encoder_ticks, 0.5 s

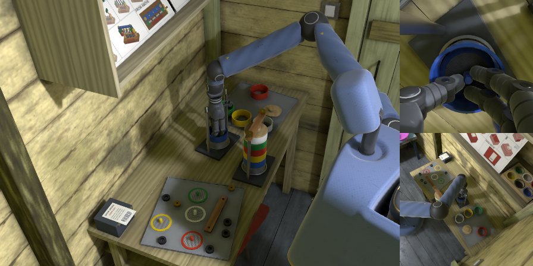R joints 112 29 -126 94 -64 17 0, 834 -202 86, 0 0 -100, -89 46 0, 2, tips 0 -13 177, 15 14 179, -15 8 176. Torso joints 637. Base. Camera -272 932 1432, 56 -52 -65, -71 -70 -5
3325,2382,612,3119,1324,2241,2047,2,0,-13,177,15,14,179,-15,8,176,637,0,0,2048

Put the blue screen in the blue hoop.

3334,2380,607,3120,1327,2250,2052,11,0,-17,177,15,18,179,-15,13,176,638,0,0,2048
